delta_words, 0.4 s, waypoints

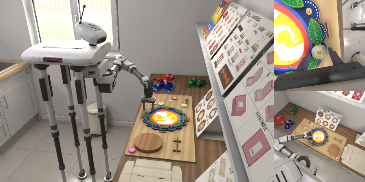R 76 953 1655, 0 100 0, -98 0 18, 59. Base. Camera 1005, -1 43 90, 100 2 0

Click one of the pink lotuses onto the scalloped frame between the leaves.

R right 22 up 20 away 157 tipaway 0 open 2 B500500500
